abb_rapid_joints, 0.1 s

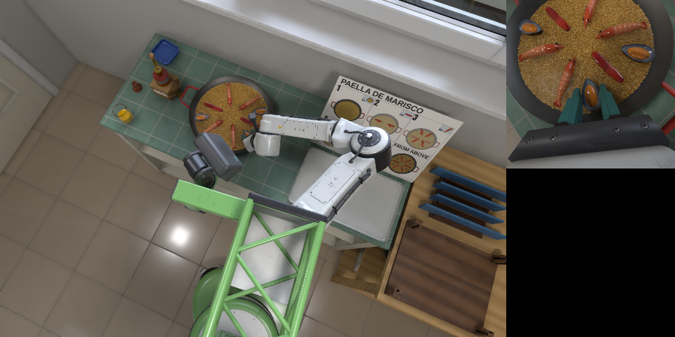R joints 33 93 -120 117 -134 38 57, 738 189 826, 36 43 -83, 77 -64 0, 33. Torso joints 403. Base. Camera 306 27 2004, 25 9 -96, 30 -95 0
MoveAbsJ [33.5,93.0,-120.3,117.3,-134.2,37.8,57.0], vmax, fine, tool0;
g_MoveTo 32.8;
Set_torso [403.1];
Set_base [0.0,0.0,0.0];

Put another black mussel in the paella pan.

MoveAbsJ [33.5,92.7,-120.4,117.2,-134.5,37.9,57.0], vmax, fine, tool0;
g_MoveTo 51.8;
Set_base [0.1,-0.1,0.0];
